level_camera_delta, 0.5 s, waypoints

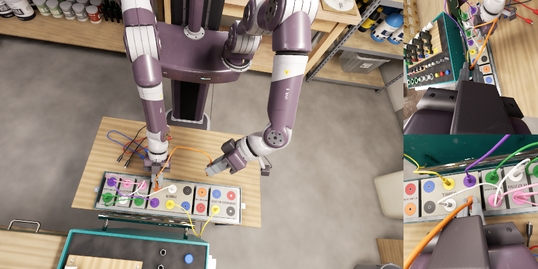R -88 803 152, -3 78 -63, -100 -1 4, 11. L 93 595 159, -63 75 -22, 41 56 72, 11. Base. Camera 873, 10 90 42, 99 -11 0

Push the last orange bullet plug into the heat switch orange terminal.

R500512500500500500489 L500499501500500500489 B500500500
